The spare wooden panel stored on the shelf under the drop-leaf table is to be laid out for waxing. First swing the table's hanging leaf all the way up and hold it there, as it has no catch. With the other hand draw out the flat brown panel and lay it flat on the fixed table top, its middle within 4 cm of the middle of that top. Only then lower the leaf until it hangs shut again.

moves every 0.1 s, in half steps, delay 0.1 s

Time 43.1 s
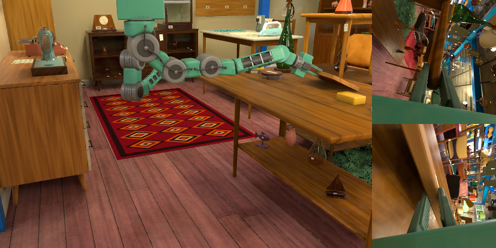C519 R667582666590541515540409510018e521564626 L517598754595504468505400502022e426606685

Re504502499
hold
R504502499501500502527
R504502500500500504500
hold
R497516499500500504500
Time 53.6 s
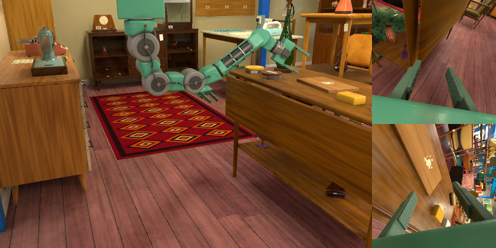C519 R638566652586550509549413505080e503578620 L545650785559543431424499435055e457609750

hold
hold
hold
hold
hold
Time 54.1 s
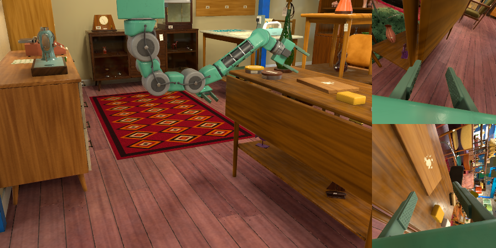C519 R638566652586550509549413505080e503578620 L545650785559543431424499435055e457609750

done
